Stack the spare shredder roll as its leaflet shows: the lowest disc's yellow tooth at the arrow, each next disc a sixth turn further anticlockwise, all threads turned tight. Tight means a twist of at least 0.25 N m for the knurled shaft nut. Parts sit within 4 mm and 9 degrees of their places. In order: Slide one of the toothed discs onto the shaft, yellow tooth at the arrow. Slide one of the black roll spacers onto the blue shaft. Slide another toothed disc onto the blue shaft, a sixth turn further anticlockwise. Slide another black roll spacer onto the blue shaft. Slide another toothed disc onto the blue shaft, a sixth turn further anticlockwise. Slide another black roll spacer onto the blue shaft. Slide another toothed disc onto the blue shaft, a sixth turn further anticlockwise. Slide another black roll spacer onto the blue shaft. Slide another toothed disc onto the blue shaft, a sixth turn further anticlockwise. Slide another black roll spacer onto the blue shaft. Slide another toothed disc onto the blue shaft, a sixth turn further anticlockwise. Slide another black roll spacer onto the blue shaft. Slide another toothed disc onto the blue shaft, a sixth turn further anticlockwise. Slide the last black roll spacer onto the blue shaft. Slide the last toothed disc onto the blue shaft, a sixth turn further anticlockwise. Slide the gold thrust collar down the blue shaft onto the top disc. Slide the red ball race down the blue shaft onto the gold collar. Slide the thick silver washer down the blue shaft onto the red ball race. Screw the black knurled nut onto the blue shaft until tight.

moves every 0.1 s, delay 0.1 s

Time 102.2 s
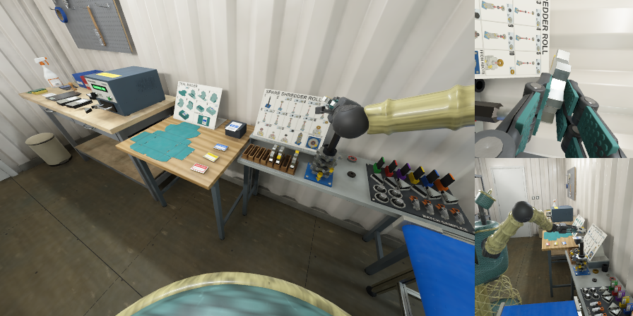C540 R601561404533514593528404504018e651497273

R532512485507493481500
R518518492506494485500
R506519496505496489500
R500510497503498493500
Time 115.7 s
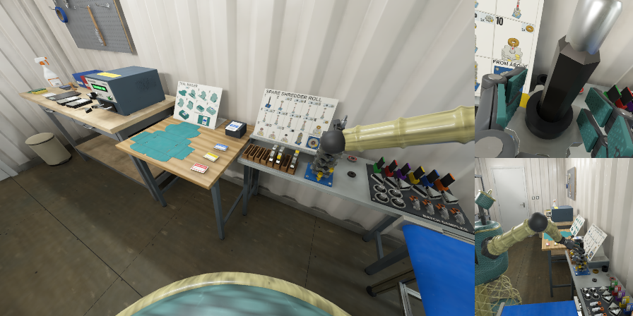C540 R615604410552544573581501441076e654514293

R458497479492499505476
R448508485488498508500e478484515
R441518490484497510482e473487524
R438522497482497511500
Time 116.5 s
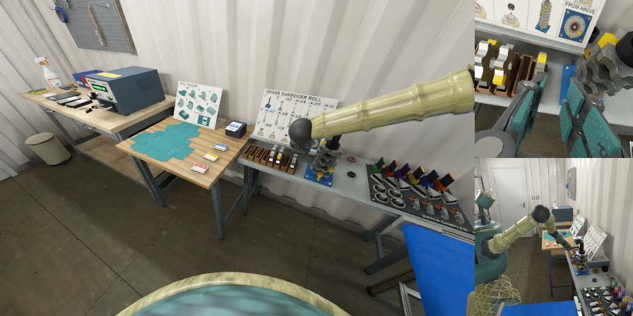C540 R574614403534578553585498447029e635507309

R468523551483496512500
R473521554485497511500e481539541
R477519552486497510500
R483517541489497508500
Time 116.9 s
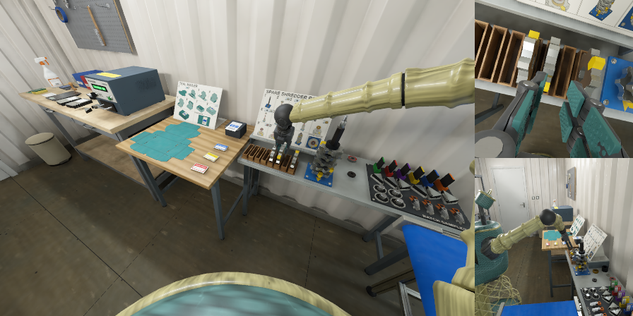C540 R559623423519593531587499451029e625519327

R489513527493498506500
R495506513
hold
hold
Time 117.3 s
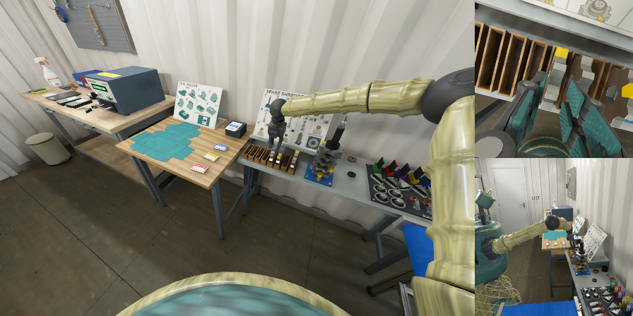C540 R554629436510598519589500454029e618530337

R500500500
hold
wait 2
R500500501
hold
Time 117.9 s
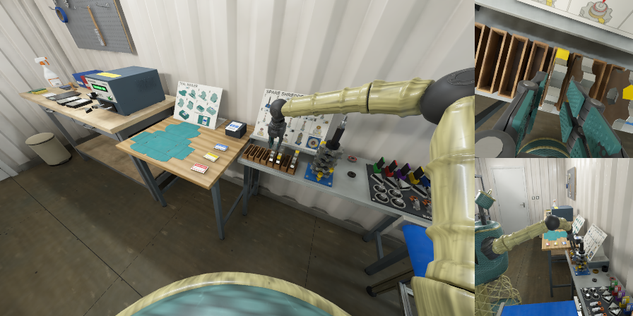C540 R554629436510598520589500454029e619530337

R500500500
hold
hold
R500505501
R501512502
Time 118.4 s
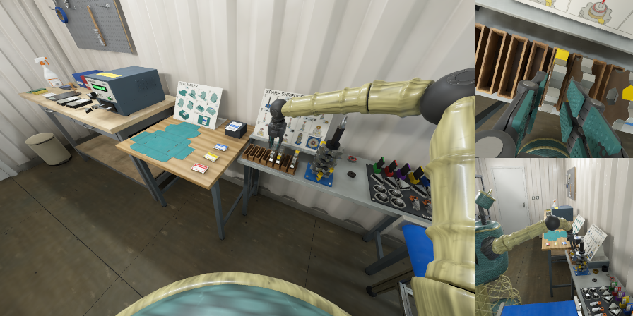C540 R554629436510598520589500454029e619530337

R501515502
R501514502
R500509501
R500504500500500500471
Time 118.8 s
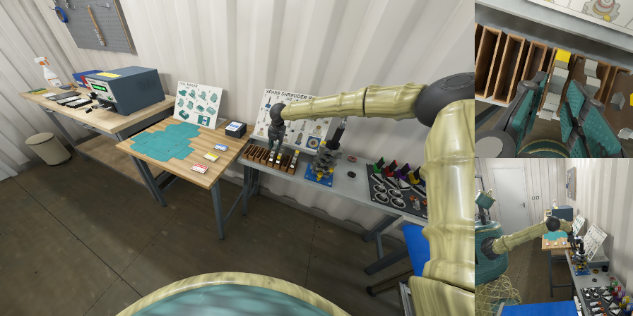C540 R554635437510598520589500454029e618533338

hold
R500500500
hold
hold
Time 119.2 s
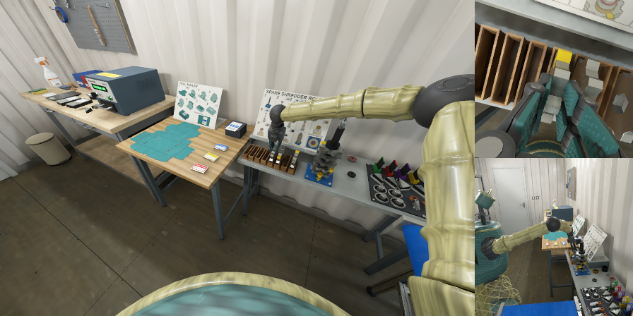C540 R555636437510598519589500454018e618534339

R499489500
R499476500501500500500
R500455501502499499500
R501438499502497498500
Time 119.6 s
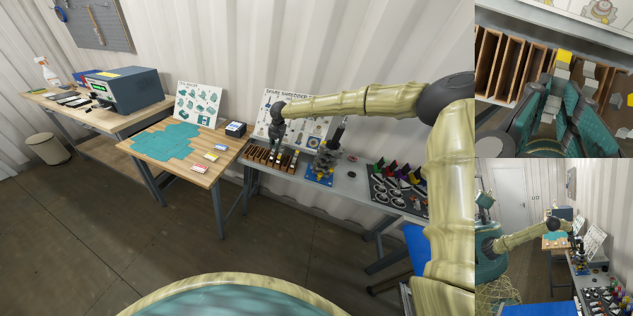C540 R554630437510598519589500454018e618532337

R504432499504493494500
R508435499506488491500
R511441499508484488500
R514446499509481486500
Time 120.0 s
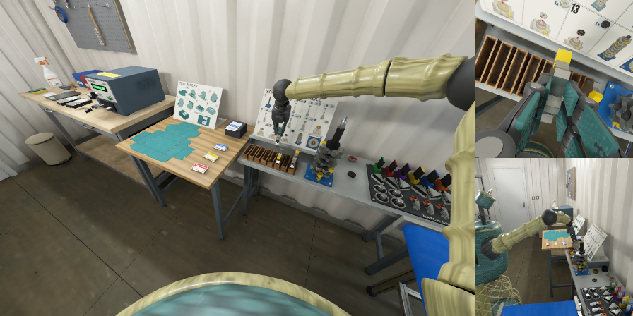C540 R557605437516595527594494466018e619520331

R515451498509480485500
R516453498509480484500
R516455497509481484500
R517457494509481484500
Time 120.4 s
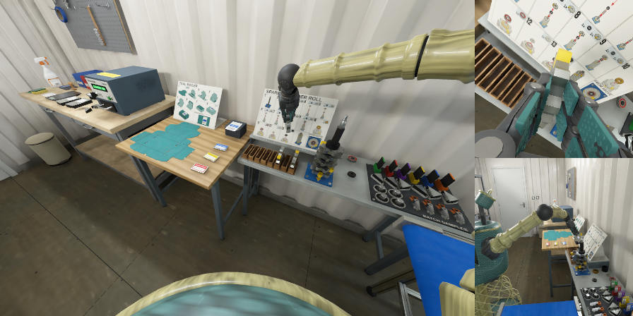C540 R564585437526585546597475493018e622508321

R520461490509482483500
R523466487510483482500
R525470483510484482500
R526474480510485481500
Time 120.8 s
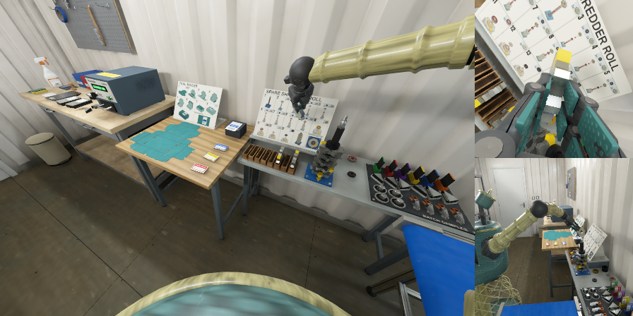C540 R574571433530570565586451513018e629500308

R528478476511486480500
R529482473511487480500e531500461
R531487470511488480500
R534490468512488479500
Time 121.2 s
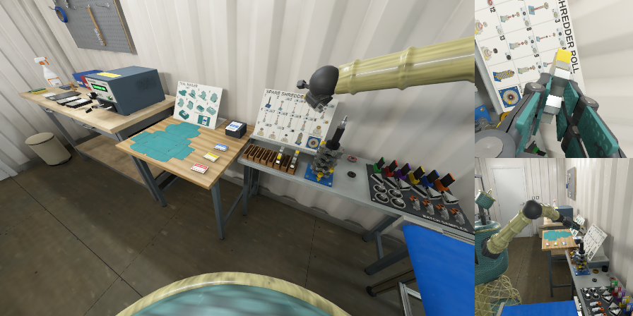C540 R586563423532549581565426519018e641498292

R535493466512489479500
R535494465512490479500
R536495466512489479500
R536498468512489479500
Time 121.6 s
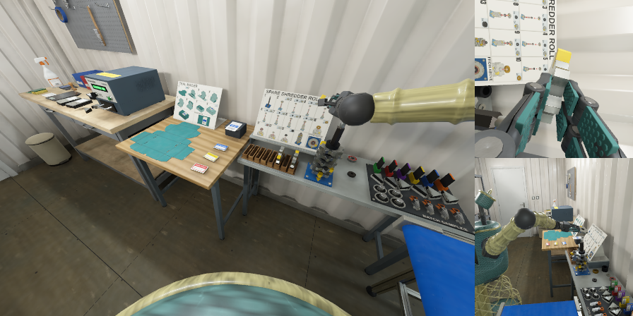C540 R602561409528524593536407513018e658505273

R531506473512490480500
R523514481512491481500
R512518489510492485500
R506517495507495490500
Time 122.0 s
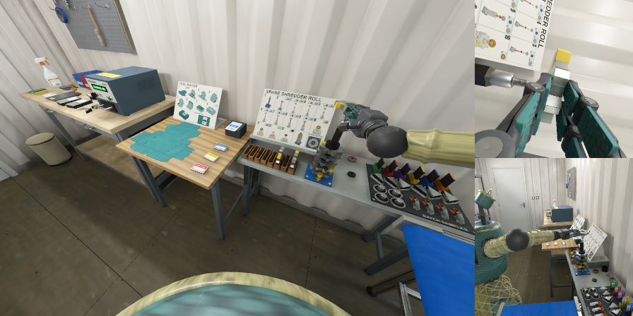C540 R614565399516502599507400500018e675526254

R501509498504498494500
R499501499
hold
hold
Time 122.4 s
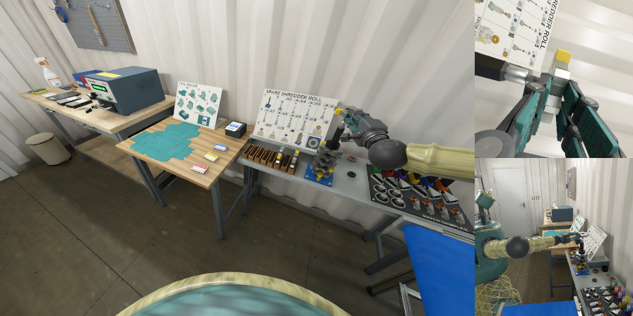C540 R615569398513498599501400498018e679533251

R499508500503499500500
R499520500503498499500
R500529500503498499500
R500530499
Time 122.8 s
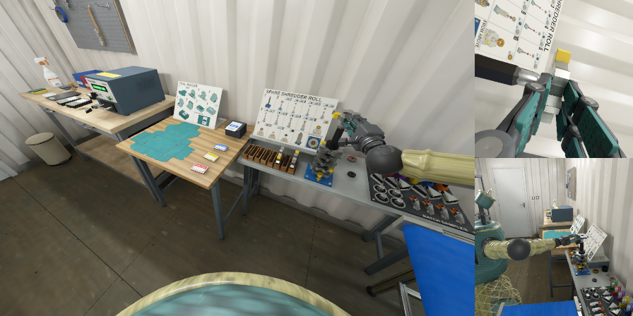C540 R615575398511496599500400496018e680536253

R499525499
R498517499502499499500
R499513499
R500515499502500500500
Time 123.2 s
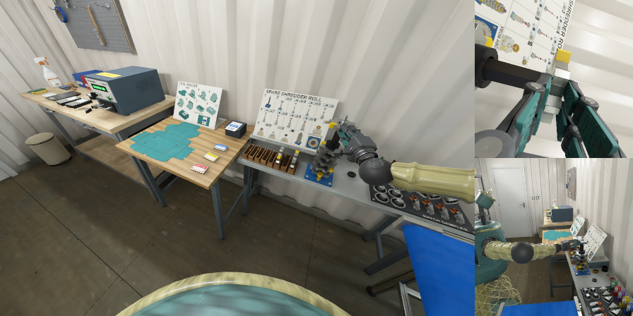C540 R615586398510495599500400495018e681542256

R500527501
R499535501
R499535500501500500500
R500527500500500500500
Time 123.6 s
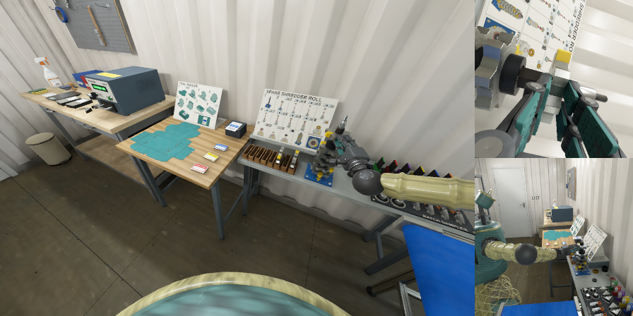C540 R615599398510495599500400495018e681545261

R500517500498500500500
R500510500497500500500
R500503500
R500502500500501500510
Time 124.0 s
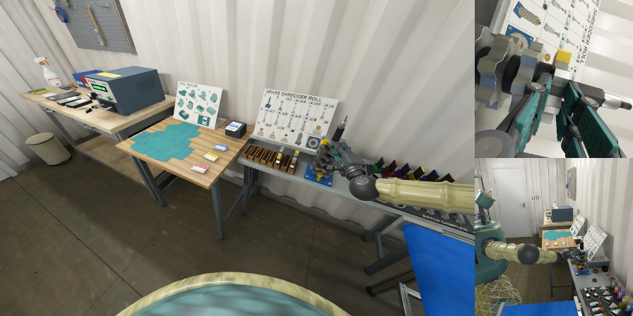C540 R615607398509500600501400500018e681547264

R499502500500501500508
R499500500500500500500
R499500499
hold
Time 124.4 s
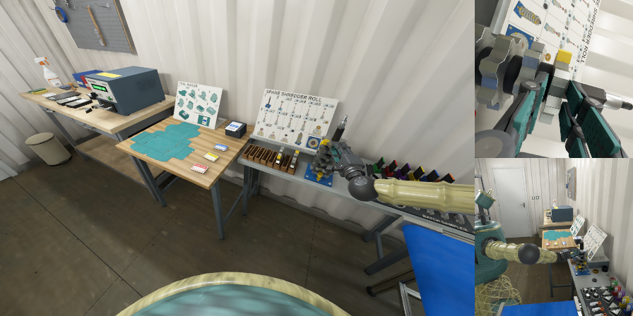C540 R615607399510499600501400499026e681547265

hold
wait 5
R498499500
hold
hold
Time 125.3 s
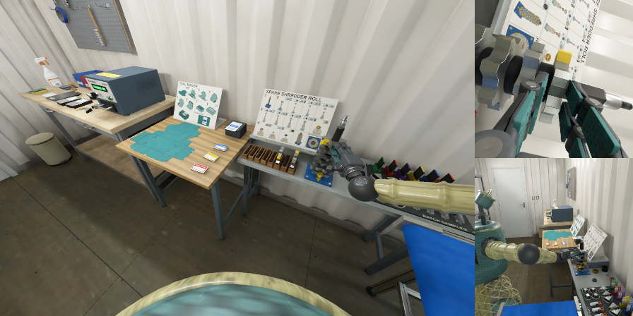C540 R615607398510499600501400499026e681547265

hold
R498499488
R497500475500500500503
R500501465499500502500
R504503461498499504508
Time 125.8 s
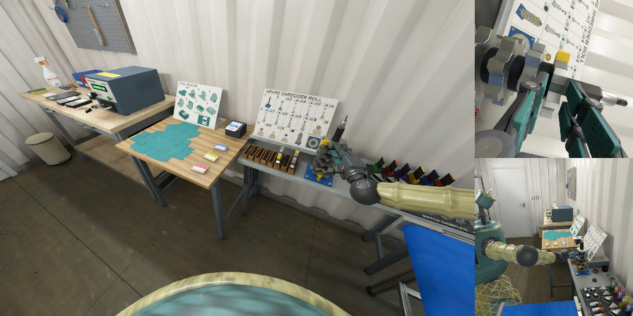C540 R615607393510500600501400500028e682549260

R511506473496498507500
R518509489494496509500
R525512505492495512512e506557454
R534517519489494517500e503551465
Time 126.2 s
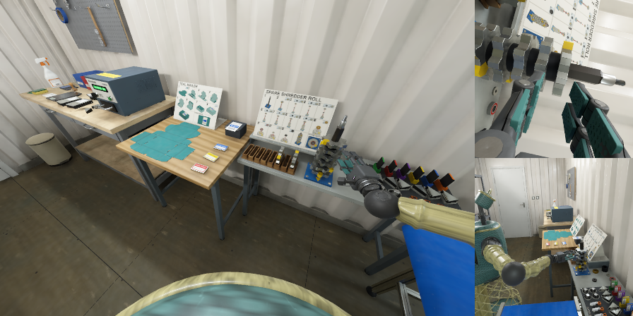C540 R619610382507506600510401506036e688565238

R543520529488493520513
R546520535487492521500
R545519536487492521511e499475519
R538517536488493520500
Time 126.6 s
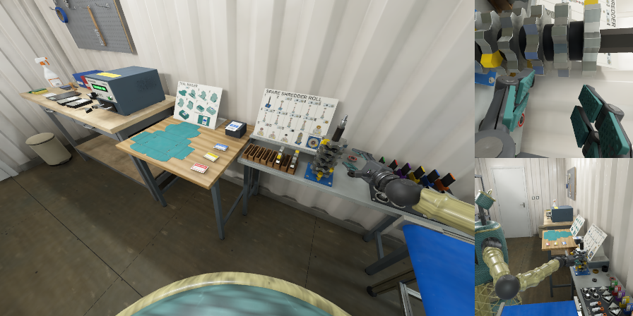C540 R636618393493524597534409525059e689576231

R531517535488494518507
R524516535489495516500
R516515533490497514500
R511513532490497514500
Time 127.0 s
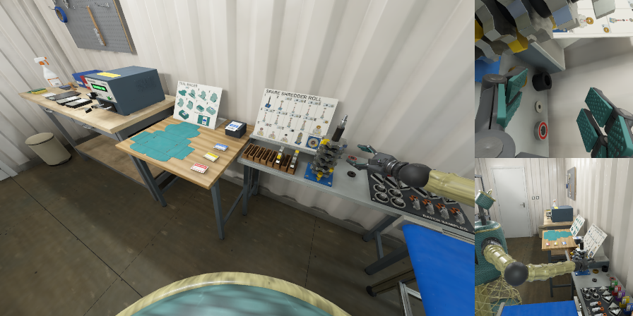C540 R650625408475535590554428543075e687563245

R508513537490497515500
R504517546488497518500e480481568
R497519554487497520503
R490519558487497521500
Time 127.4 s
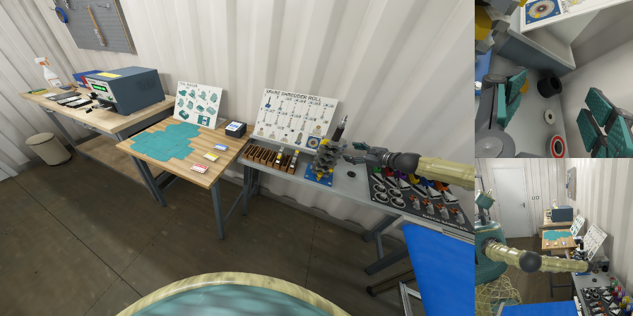C540 R654632425461542582566451556075e681555270

R487519557487498521500
R487518556487498520500
R489517548489499516500
R491514534492499512500
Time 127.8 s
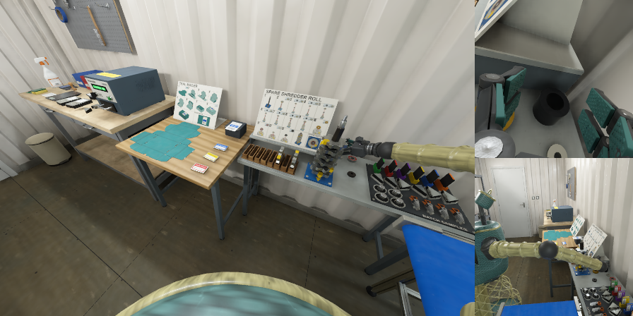C540 R649640449443542571573486567078e665557305

R495509518496500507500
R499504506499501503500
hold
R500499499
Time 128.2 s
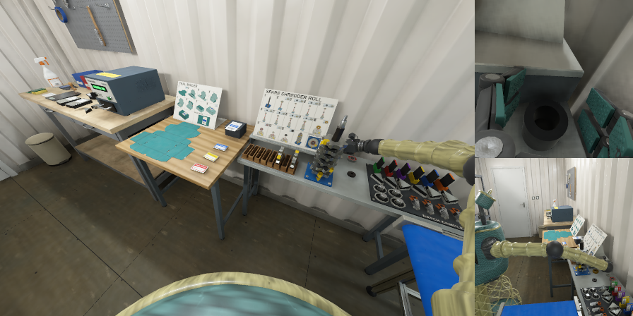C540 R647645459437540567573501568078e655565318

hold
R499501500
R499505500
R499510500
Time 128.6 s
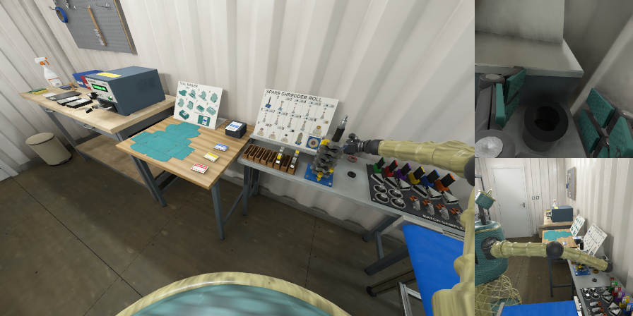C540 R647645459438540567573501568078e656565318

R500511500
R500509500
R499505500
R499502500500500500460
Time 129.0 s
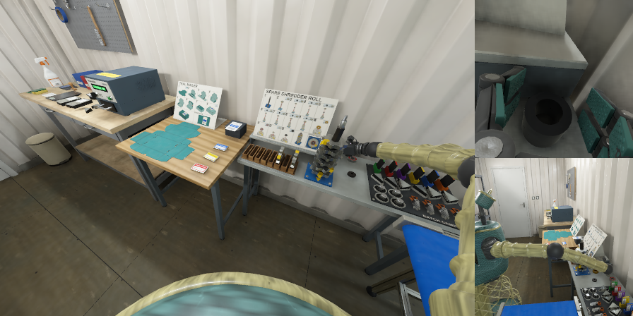C540 R647650459438540567573500568078e655568319

R499500500500500500460
R499500499500500500460
R499500499500500500460
R500500500499500500490
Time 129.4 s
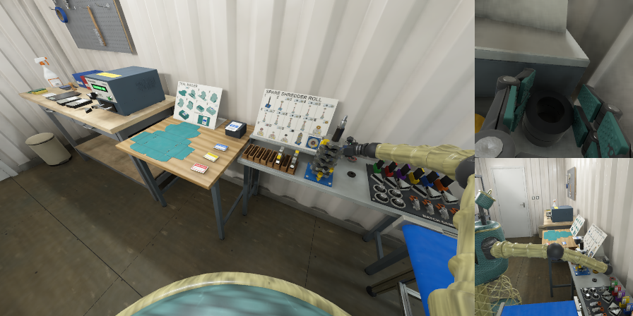C540 R647650460438540567573501568058e655569319

R500500500500500500490
R499500500500500500490
hold
hold
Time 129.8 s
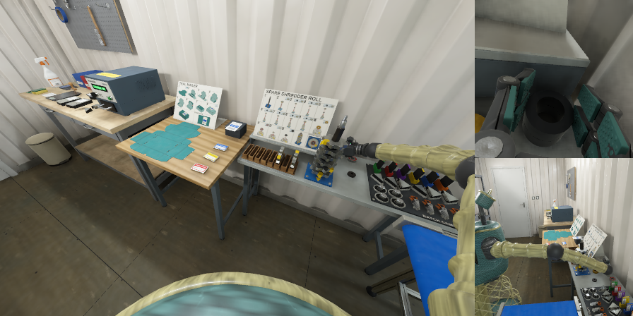C540 R647650460438540567573501568058e655569319

R499488499
R500476497499502500500
R500460491500507500500e519470471
R499451483501512499500
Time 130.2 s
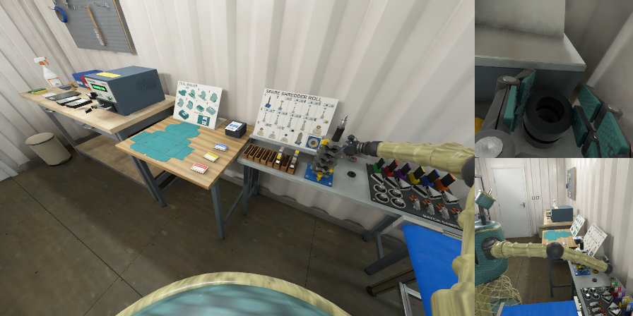C540 R647646459438540568574501567058e656565317

R500448478500516500500
R499451476500518500500
R498452475500519500500
R499451473500519500500
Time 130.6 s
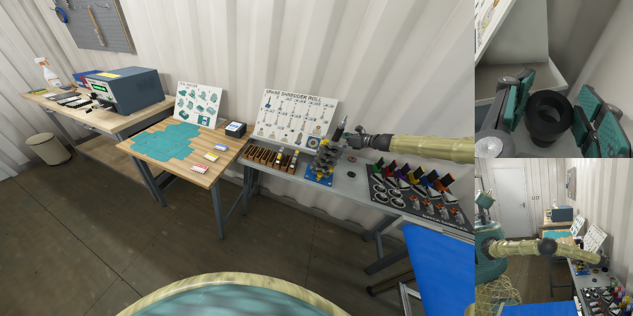C540 R647626451456540580588500548058e667549297

R499448473500520501500
R498448473500521500500
R498447472500522500500
R499445472500523500500
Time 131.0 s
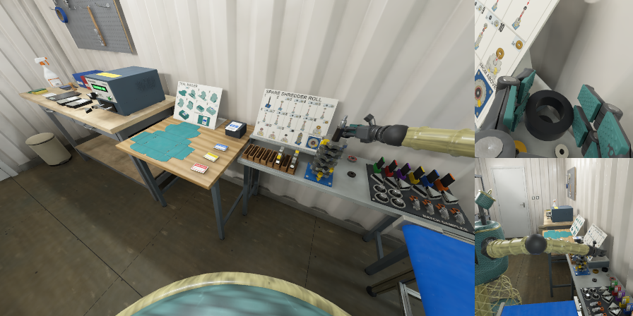C540 R647605439482540590598501519058e674537276

R499444472500523500500
R495444472500523500500e495474479
R488445472500523500500
R476449475500522500500
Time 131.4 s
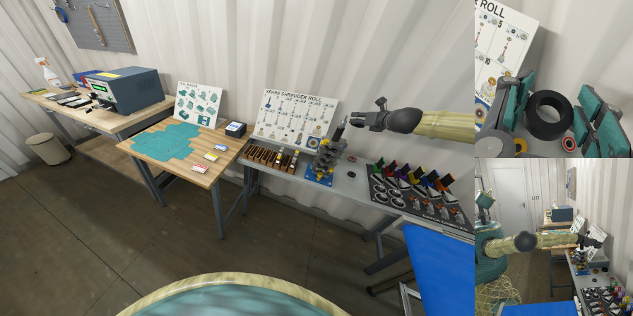C540 R646582426513540591599501486058e675529263

R464455478500521499500
R454464483500518499500
R449472487500515500500
R453481490500512500500
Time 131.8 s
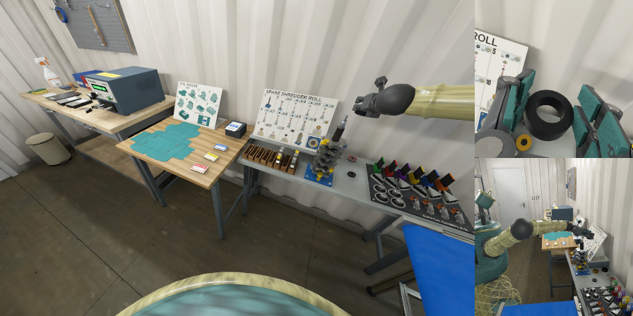C540 R633563415539540583590501457058e667513264

R463491493500509500500
R477503497500508500500
R488512500500506500500
R494510501
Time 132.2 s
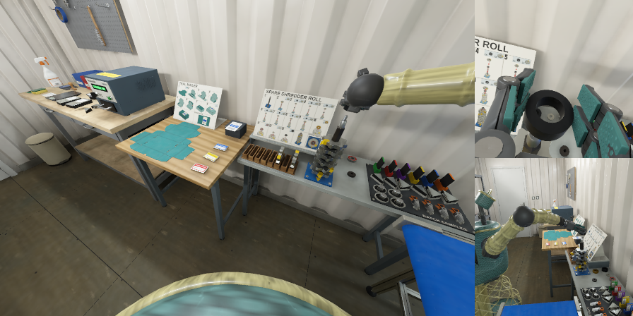C540 R618559411551540576583501444058e655502274

hold
hold
R499499500
hold
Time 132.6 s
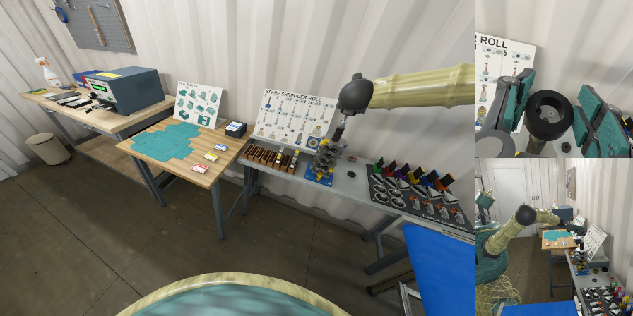C540 R616562411553540575581501442058e654501276

hold
R500499500
hold
hold
R499501500
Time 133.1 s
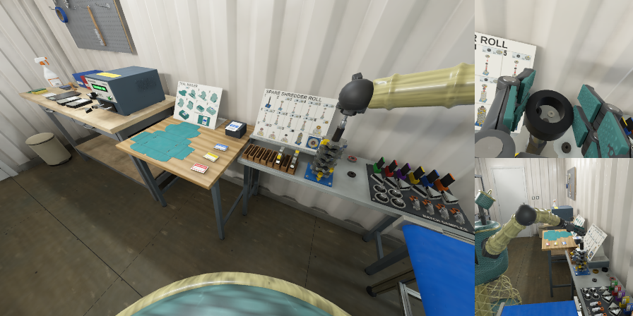C540 R617562411553540575581501442058e654501276

R499509500
R499518499
R499527499
R499531500
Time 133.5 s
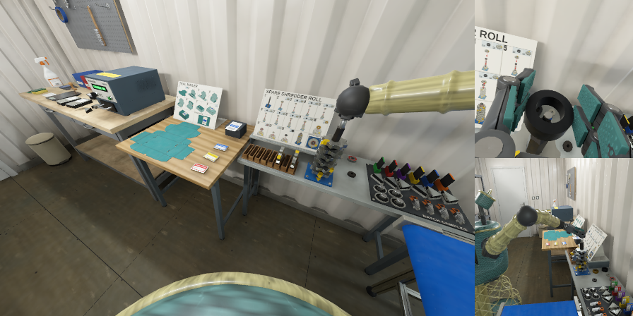C540 R617568411553540575581501442058e654503278

R499530500
R499525499
R500524499
R500524499
